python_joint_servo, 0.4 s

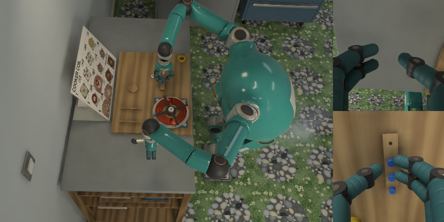R joints 117 60 -81 113 99 -83 75, 452 -97 75, -1 2 -100, 100 7 -1, 14, tips 0 -16 146, 12 15 147, -12 15 147. L joints 132 97 -100 106 -72 87 -49, 471 368 145, -1 0 -100, 12 -99 0, 26, tips 0 22 145, 12 -21 146, -12 -21 146. Torso joints 382. Base. Camera 410 985 1552, 0 -51 -86, -100 -8 4
right.servo_j([2.044, 1.041, -1.415, 1.977, 1.720, -1.443, 1.303])
right.gripper.move(0.014)
right.move_thumb(0.000, -0.016, 0.146)
right.move_index(0.012, 0.015, 0.147)
right.move_middle(-0.012, 0.015, 0.147)
left.servo_j([2.307, 1.691, -1.745, 1.857, -1.260, 1.513, -0.848])
left.gripper.move(0.026)
left.move_thumb(0.000, 0.022, 0.145)
left.move_index(0.012, -0.021, 0.146)
left.move_middle(-0.012, -0.021, 0.146)
torso.move(0.382)
base.move(0.000, 0.000, 0.000)

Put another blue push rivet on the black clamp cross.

right.servo_j([2.022, 1.049, -1.425, 1.989, 1.701, -1.431, 1.301])
left.servo_j([2.307, 1.690, -1.745, 1.856, -1.260, 1.515, -0.847])
left.gripper.move(0.025)
